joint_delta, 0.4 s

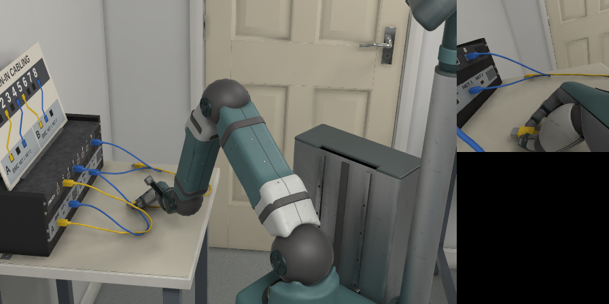R joints 105 47 110 -41 68, -73 -644 13, 38 -73 -56, -89 -46 0, 2, tips 15 35 124, 16 59 125, 7 44 65. Torso joints 595. Base. Camera 920 618 949, -65 -61 -44, -69 72 1

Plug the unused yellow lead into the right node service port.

R495466484558490498t501509498i502489497m500501497
